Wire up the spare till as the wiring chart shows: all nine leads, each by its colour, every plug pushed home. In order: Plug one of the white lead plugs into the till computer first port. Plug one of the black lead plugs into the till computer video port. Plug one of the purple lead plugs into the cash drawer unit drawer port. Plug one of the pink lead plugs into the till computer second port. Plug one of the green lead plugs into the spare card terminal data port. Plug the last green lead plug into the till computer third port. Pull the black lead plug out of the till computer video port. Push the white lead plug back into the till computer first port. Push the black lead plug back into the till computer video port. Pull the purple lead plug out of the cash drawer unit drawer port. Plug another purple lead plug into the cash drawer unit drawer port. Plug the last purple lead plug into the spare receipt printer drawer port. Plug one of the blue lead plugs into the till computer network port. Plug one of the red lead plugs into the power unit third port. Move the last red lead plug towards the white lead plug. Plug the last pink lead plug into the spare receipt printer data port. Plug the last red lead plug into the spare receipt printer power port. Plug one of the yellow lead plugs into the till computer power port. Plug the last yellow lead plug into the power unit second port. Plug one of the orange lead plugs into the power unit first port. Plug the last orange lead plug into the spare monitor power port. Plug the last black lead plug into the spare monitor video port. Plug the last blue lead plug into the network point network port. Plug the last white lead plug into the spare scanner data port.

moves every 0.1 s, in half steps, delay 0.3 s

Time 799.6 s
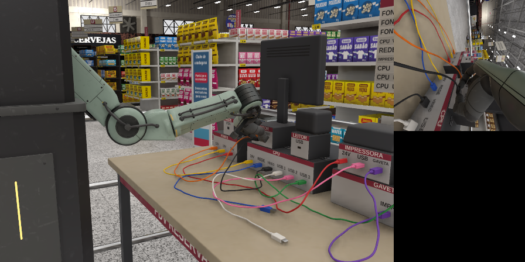C510 R551564558561569540456488589006t519537628i525571631m508554575r487552567e451538485

R507498504
R506500503
Rt502511496i503487493
R504498501t502513495i503484491
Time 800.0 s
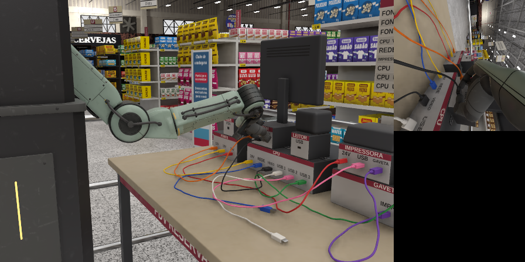C510 R553564559561568540456488589007t518537629i524572631m508554575r487552567e453536486

Rt502515493i503483489
Rt502517492i504481488
Rt502520491i504479487
Rt503522489i502478486
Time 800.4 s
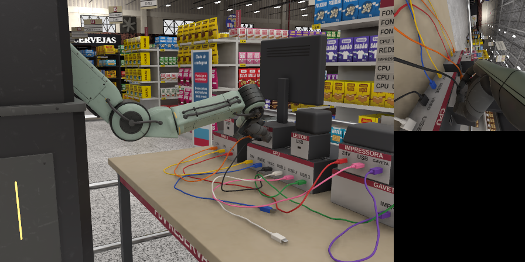C510 R553564559561569540456488589006t518537628i524571631m508554575r487552567e454535486

Ri504477485
Rt503521490
R504500501503500500500
R506502503504500498500
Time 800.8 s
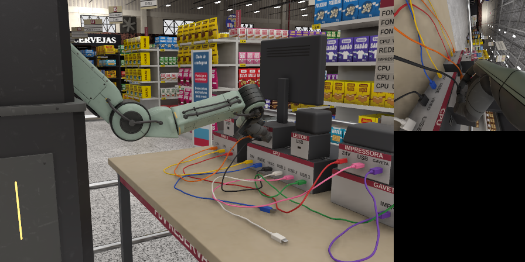C510 R553564559561569540456488589006t518537628i524571631m508554575r487552567e454535486

R506502503503500497500
R507502501503500497500
R509500502
R510500504
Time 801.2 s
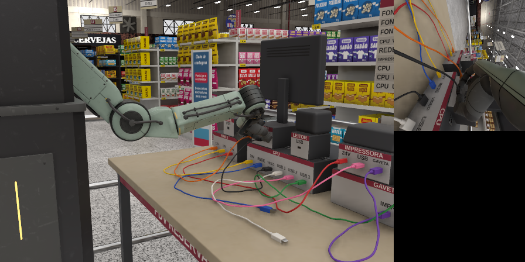C510 R553564559561568541456487589006t518537629i526571631m508554575r487552567e454535486

hold
R510502504
R510502504
R512500505i502478486
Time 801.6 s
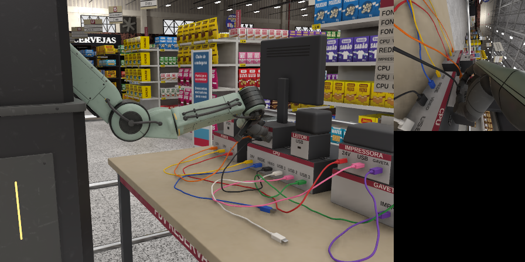C510 R554564560562566542455486588006t518537629i526571631m508554575r487552567e454535486

R514500505
hold
R514502505
R516502506
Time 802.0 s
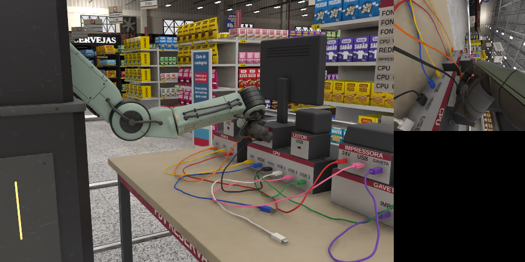C510 R554564560562566542455486588006t518537628i526571631m508554575r487552567e454535486

hold
R511500502
hold
hold
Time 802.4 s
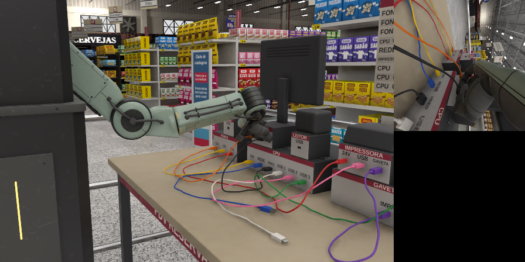C510 R555564560562566542455486588006t519537628i526571631m508554575r487552567e455534486

R507500501t501511496i501488494
R503500500t499500500i500499500
Rt500499500i500501500
R501498499t500499500
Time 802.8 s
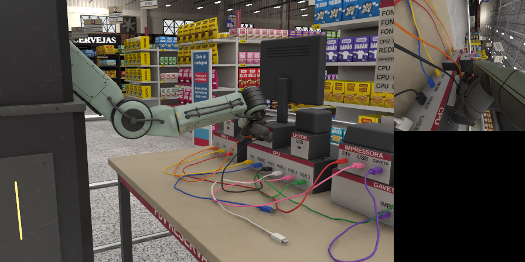C510 R555564561562566542455486588006t519537628i526571631m508554575r487552567e455534487

R500490497t500499500i500501500
R496482496t500498500
R485468492t500495500i500504499m500500501r500500501
R475460486t501497500i498506499m500499506r500498506
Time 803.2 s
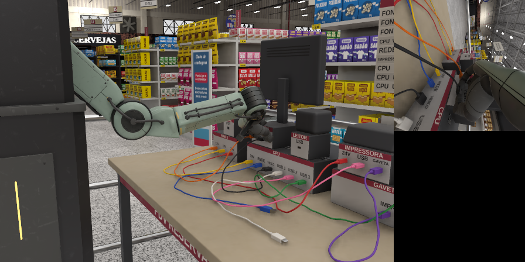C510 R555564560562566542456486588008t519536629i526573632m508554575r487552567e455535486

R468458473499508501500t503499500i498505499m500498509r500497508
R461462462497516503500t503502500i498502500m500498509r500497508
R462468449497522503500m500500507r500499506
R468478434496530504500t501501500i499500500m500501505r500500504
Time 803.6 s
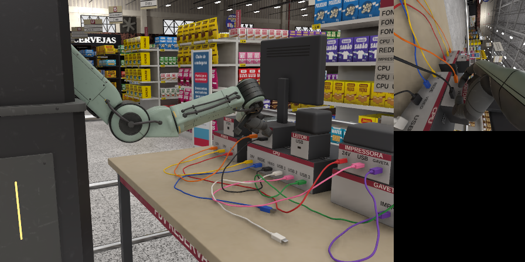C510 R552557558562566542456486589014t519532629i526577631m508553577r487551569e453537485

R474492422497534506500r500500503
R479502419497534506500m500500502
R485508419496534504500
R489514420496534504500
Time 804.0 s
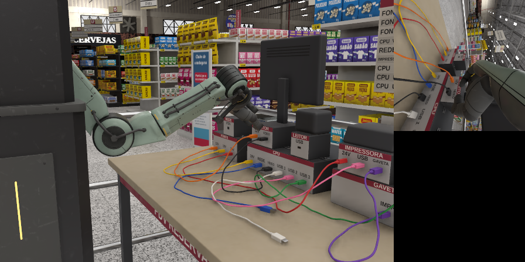C510 R545551546567569529472487595013t522534629i524579631m508552587r487548578e442545481

R492520420497534506500
R493526421496534507500
R495530422496534507500
R498532425497534506500
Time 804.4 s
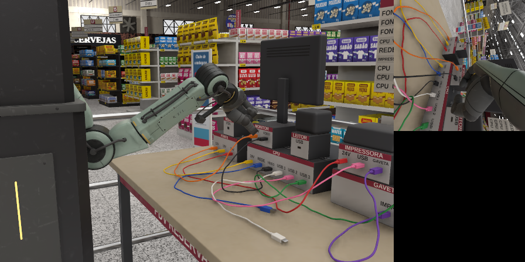C510 R541552527569572510498489599013t522534629i523579631m508552589r487548579e432551476

R499536426497536506500
R501542428499536507500
R502546432499534504500
R504550433499534504500
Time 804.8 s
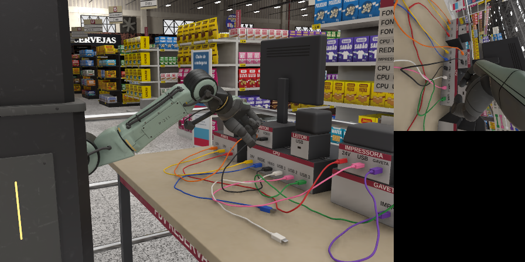C510 R540558509565575491524491597013t522534629i523579631m508552589r487548579e424555472

R504556439500534506500
R505564447500534506500
R505568459499526504500
R503570473499512501500
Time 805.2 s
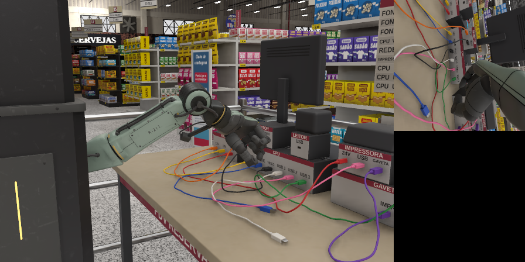C510 R540568493557578475549492587013t522534629i523579631m508552589r487548579e418557470

R501552484
R500524494
hold
R499502501
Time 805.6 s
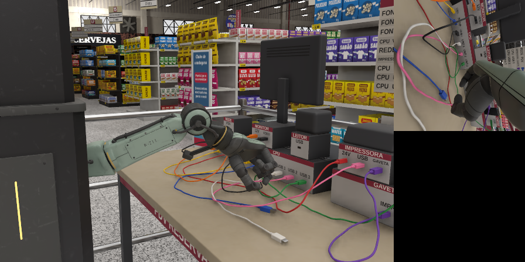C510 R541583483549580465564494576013t522534629i523579631m508552589r487548579e414558469

hold
hold
R504516496490502491500
R508532494481502480500
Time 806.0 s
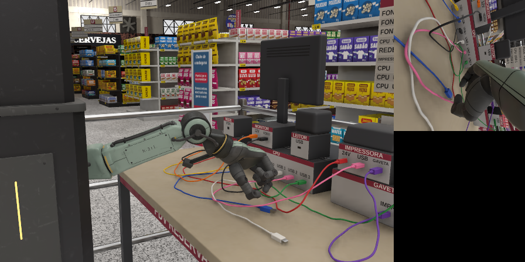C510 R541586482549580465564494576013t522534629i523579631m508552589r487548579e413559469

R506538497478500474500
R501536499479500476500
R500532500488500484500
R499524501495498493500
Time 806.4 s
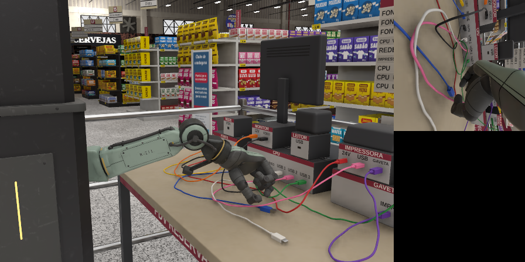C510 R542590481554573459565495576013t522534629i523579631m508552589r487548579e410559469

R499514501
hold
R500506500500500500500t503500501
hold
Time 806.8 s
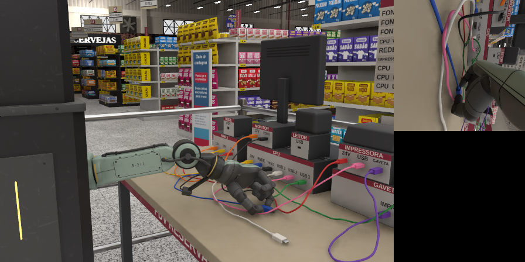C510 R543595481563562452564494577012t521534628i523579631m508552589r487548579e405560469

Rt504499501
Rt503501501i500498500
Rt502504501i500495500
hold
R501506499t502504500i501495500
Ri501495500
